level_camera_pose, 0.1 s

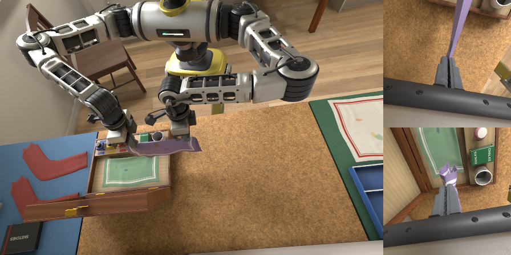R -303 595 277, 1 99 -15, -6 15 99, 2. L -112 592 287, 0 99 -15, -5 15 99, 2. Base. Camera 793, -14 87 47, 99 16 0
R424649319501599485494515599002 L472648322500599485495515599002 B500500500

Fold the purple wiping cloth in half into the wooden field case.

R412649315501598480494520598000 L459648318500598480495520598000
